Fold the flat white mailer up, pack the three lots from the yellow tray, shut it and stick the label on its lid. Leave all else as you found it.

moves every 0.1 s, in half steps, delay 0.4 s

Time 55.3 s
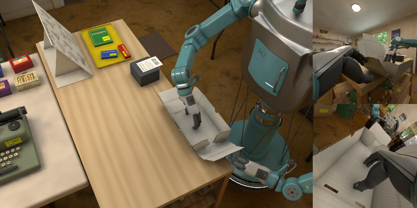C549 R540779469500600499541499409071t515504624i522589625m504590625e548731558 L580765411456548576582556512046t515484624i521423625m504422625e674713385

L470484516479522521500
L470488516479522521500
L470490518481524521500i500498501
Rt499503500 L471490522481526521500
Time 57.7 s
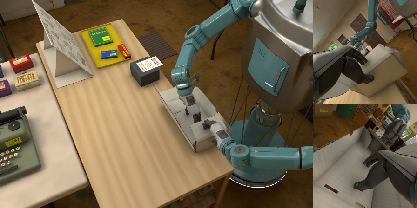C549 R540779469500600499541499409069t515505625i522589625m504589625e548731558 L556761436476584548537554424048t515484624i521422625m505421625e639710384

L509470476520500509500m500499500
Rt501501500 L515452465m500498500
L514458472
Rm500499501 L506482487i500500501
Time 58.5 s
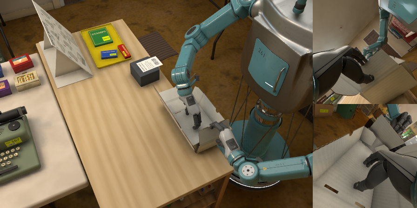C549 R540779469500600499541499409069t515505624i522589625m505588625e548731558 L560751429467564569529577442047t515484624i521422625m504423625e645715386

Rt500510500i500490500m499490500 L509472478t500509500i500491499m500490500
Rt501504500i499498500m500499500 L514450470t500511500i500489500m500488500
Rt501519500i499492500m500493500 L511436478m500492500
R501512504t502532496i499484498m500489499 L503440492496500499500
R501500504t503538493i499479497m500487498 L494464503485498492500
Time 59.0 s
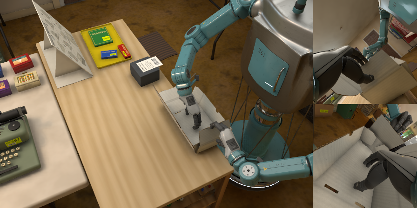C549 R540779469500600499541499409068t515505624i522588625m505588625e548731558 L560750429467564569529577442048t515485624i521421626m504422625e645715385

R500482502t503534491i500480496m500487498 L489490510471496484500
R497456505498502500500t499488502i501506501m500498501 L490502516467496481500
R491438507498504500500t498475506i501514503m500504502 L489508522467496481500
R489438510500504500500 L486514528469496484500
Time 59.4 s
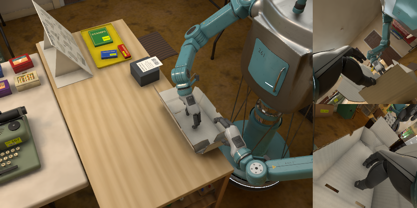C549 R540779469500600500541500409050t515515624i521578625m504581625e548731558 L562738425467565568529576441069t515495624i521411626m504411625e649708381

R493462505 L489512520482498490500
hold
Rm500501500
R500498500 L500500500500500500500
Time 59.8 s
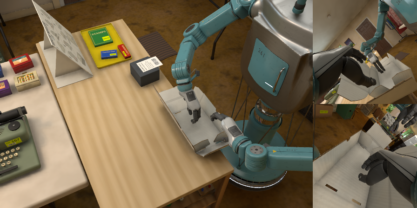C549 R539771470500600500540500408031t515527623i521572625m504574625e546728560 L560738427475583550539556427070t515496624i521411626m504411625e648701379

R498486502500502500500 L497506508493500497500
R495472507 L495512519485500494500
R488458518500504500500 L487522532478498489500
R480450531500504500500 L478536542471496484500
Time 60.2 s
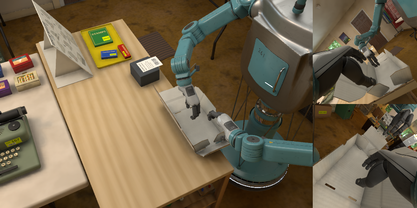C549 R538766471500600500539500408045t515517625i521577626m504577625e544727560 L559740429478587543542549424070t515496624i521411626m504411625e646699379

R471462549 L474544546467496481500
R467480561 L476546546465496481500
R465490568 L476546546465496481500
R467488567502502498500 L478546542467496483500
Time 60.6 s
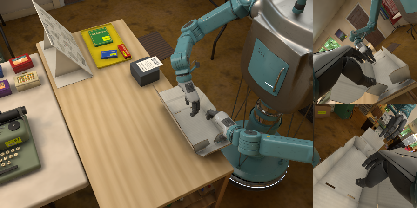C549 R537760473500600500537500407046t515516625i521577626m504577625e543725562 L558743433482592534545539420070t515496624i521411626m504411625e642696379

R473460548501512490500 L484540529478498489500
R481428525499522482500 L492532515
R486410512501528478500 L495526509
R486408512500530476500 L495526509
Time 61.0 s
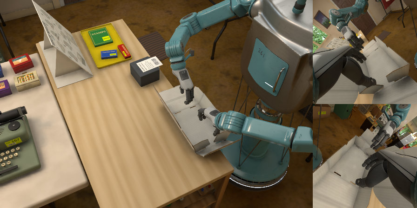C549 R531754485500600500537500407046t515516625i521577626m504577625e542721572 L553753442495599510551511414070t515496624i521411626m504411625e626690383

R479416511500530474500 L495526509
R473428506500530474500 L497528508
R455454494500530474500 L497528508
R437482483500530476500 L495528509
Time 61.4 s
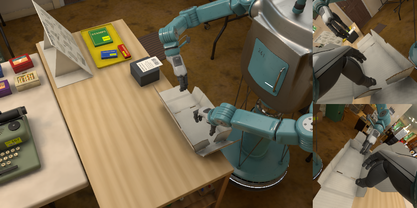C549 R527741492511599499523496403046t515516625i521577626m504577625e540715578 L551760446500600500552500414070t515496624i521411626m504411625e618690388

R426504474500530476500 L495526509
R419516471500530476500 L495526509
R417520470500530476500 L497526508
R414520468501530478500 L497524507
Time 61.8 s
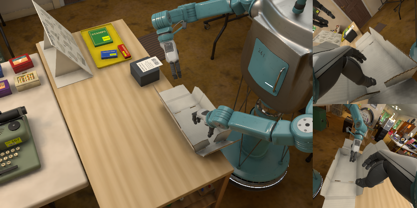C549 R521726494529596494500494400046t515516625i521577626m504577625e537710577 L550766448500600500552500414070t515496624i521411626m504411625e616693390

R417522470499530478500 L496518503
R425528473499530478500 L498514502
R444540480501530478500 L500510502
R466554489501530480500 L500508500
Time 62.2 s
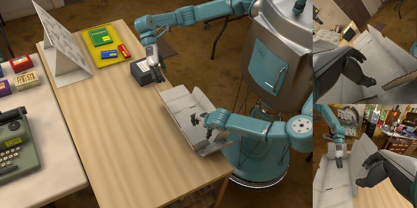C549 R504727488545588486477497403046t515516625i521577626m504577625e534708566 L549772450500600500552500414070t515496624i521411626m504411625e614697392

R486568498501530480500 L500508500
R501576504501530478500 L500508502
R509580505500530476500 L500508502
R513580504500530476500e522548527 L500508500
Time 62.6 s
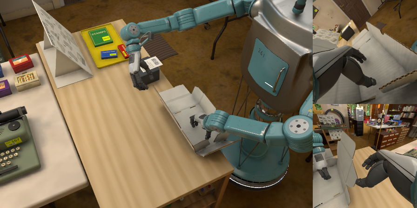C549 R490733482556579474456502410046t515516625i521577626m504577625e532704553 L549775451500600500552500414070t515496624i521411626m504411625e614699393

R513580506500530476500e522544525 L500510498
R511580508500530476500 L500510500
R511578506499530476500 L500508500
R513580504499530476500 L500508500
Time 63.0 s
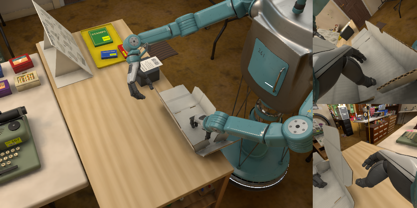C549 R489748481562568462438512422046t515516625i521577626m504577625e535712554 L549777451500600500552500414070t515496624i521411626m504411625e614700393

R513580506500530476500 L500512498
R513576508501528478500 L500514498
R524544511500520486500 L502516498
R539510519
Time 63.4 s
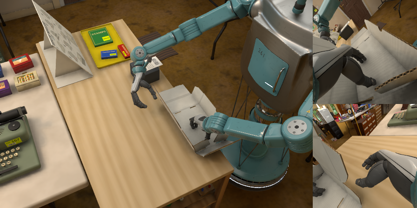C549 R492764482564556447426525437046t515516625i521577626m504577625e540721558 L548779451500600500552500414070t515496624i521411626m504411625e614701394

R550498523504502497500 Li499499499
R550492521502502498500m498501501 Lm499498501
R552488509497506494500m498501501
R552484494493508493500e527508549 Lt500498500
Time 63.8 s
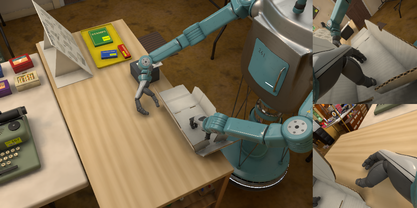C549 R495776483559546434419535452045t515516625i521577626m506576625e546729561 L548779451499600501552501414070t515496624i522411626m504411625e614701394

R547488479487512492500e527512530
R542494470482514490500t501498500m501499500 Lm499497501
R535500463478514489500 Lt500497500
R524502460478512487500t502498500 Li500500501m499496502
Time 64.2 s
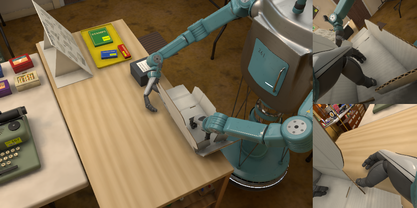C549 R505775487558546432418536455045t515517625i521577626m504578626e553733575 L548779451499600500552501414071t515497624i521411625m504412625e613701394

R512504474485508492500t502498500
hold
Lt499497501
hold
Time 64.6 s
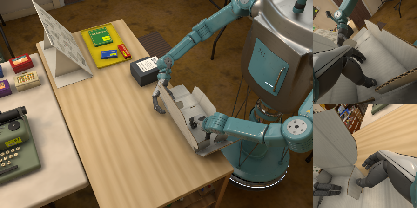C549 R513773482554536424417536458045t514517624i521577626m504578626e560737579 L548779451499600500552501414071t515497624i521410625m504412625e614701394

Lm499496501
Lm499495501
R498502498t500501500 Lt499498500i500499500m499497501
R497502496 Lt500495500i500502500m500501500
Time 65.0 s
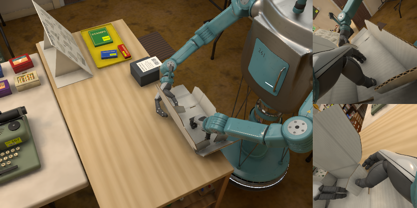C549 R516772477551526418416536459047t516515624i521577626m504577626e562740577 L548779451499600501551501414071t515497624i521410626m504412625e614701394

Lt500489500i500506500m500503500
Lt500485500i500509500m500504500
Lt500487500i500507500
Lt500491500i500504500m500502500
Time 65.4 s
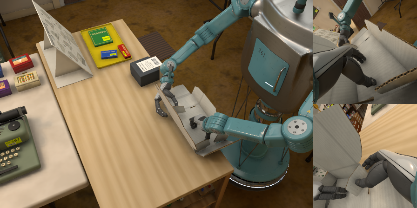C549 R516773477551526418416536459047t516515624i521577626m504577626e562740577 L548779451499600500552501414070t515496625i521410626m504411625e614701394

R501502496498500498500t500505500i500495500m500494499 Lt500496500i500501500m500499500
R504502489t499511500i500489500m500488499 Lt500498500i500499500
R506504483495502497500t499512500i500487500m500487500 Lt500499500
R505504481493504497500t499500500i500494500m500495500 Lt500501500i500499500m500498500
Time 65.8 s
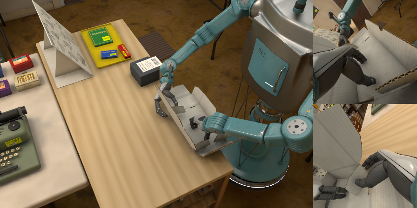C549 R516773477551526418416536459047t516515624i521577626m504577626e562740577 L548779451499600500552500414064t515493625i521414626m505413625e613701394

R506504485t500500499 Li500498500
R504502487498502498500t500505499i500497499m500500499
R503502490 Lt500502500
R503502490498500498500t501506499i499496498m500498499
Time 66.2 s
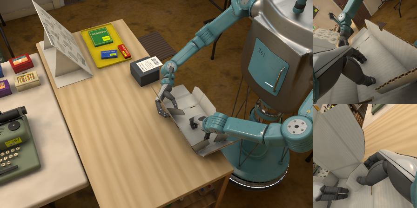C549 R517773475551523417417537459026t515525625i521566626m504566626e563740575 L548779451499600500552500414064t515492625i521414625m505413625e613701394

R503502490t501505499i499495499m500497500
R501502490t501505499i500495499
R503502490t500505499i500495499m500498500 Li500497500
R503500492t500506499i500494499m500498499
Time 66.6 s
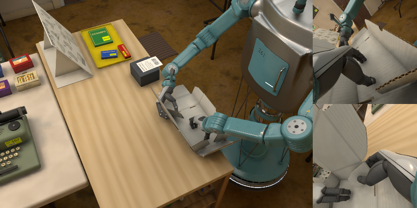C549 R517773472550521416416537459023t515527624i521564625m504565625e564742573 L548779451499600500552500414064t515492624i521414625m505412625e613701394

R503500492t500506499i500494499m500497499
Rt501506499i500494499
Rt501506499i500494499m500497500
Rt501507498i500494498m500497499
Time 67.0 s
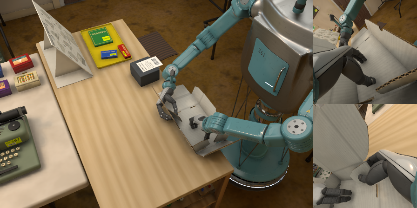C549 R518773470550520416417537459015t515532623i521560624m504562625e564742572 L548779451499600500552500414065t515493624i521414625m505412625e613701394

Rt501504499i500496499m500497500
Rt501501500i500498499
Rt501499501i499500500m500500501
R498500502i500499500
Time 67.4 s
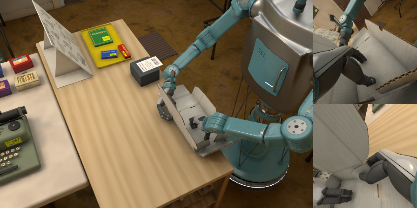C549 R518773470550520416417537459006t515536622i521556624m504559624e564742571 L548779451499600500552500414065t515493624i521414625m505412625e613701394

R499500508t500501500i500499500m500500499
R498498514t500501499i501500500m500501499
R497498519502500500500t500500499i500501499m500501499
R493498523504498501500t500498499i500502499m500502499
R486500530509496505500t500498500m500502500
R479500535511496506500t500490501i500510500m500508500
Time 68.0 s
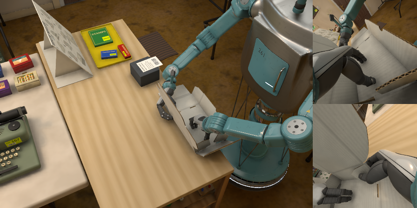C549 R518773470551520416417537459008t515535623i521557625m504559625e564742572 L548779451499600500552500414065t515493624i521414625m505412625e613701394

R473498538513494506500t500482501i500519500m500514500
R471496539515494506500t500483501i500517501m500513501
R467496539515494508500t500491501i500508501
R472496532513494506500t500498501
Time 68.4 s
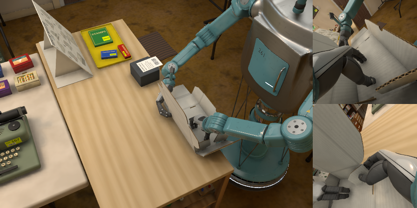C549 R517772475551524417417537459014t515533623i522560624m504563624e563741576 L548779451499600500552500414065t515493624i521414625m505412625e613701394

R484498516
hold
hold
hold
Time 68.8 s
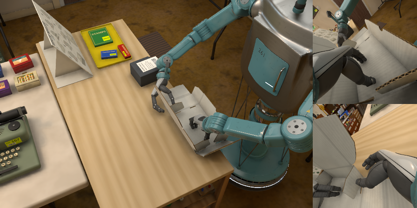C549 R511772484553535423416537459047t515516624i522578625m504577625e559736580 L548779451499600500552500414065t516493624i521414625m505412625e613701394

R514488540499502506500
R532478580498504514500
R554484591497506519500e557472615
R570496581495508523500
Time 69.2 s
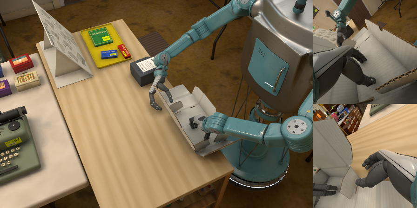C549 R509772486554538425417537459046t515516625i522577625m504577625e557735581 L548779451499600500552500414065t516493624i521414625m505412625e613701394

R581506571496510525500
R586510566494510527500
R590510564494508527500
R590512564494508527500
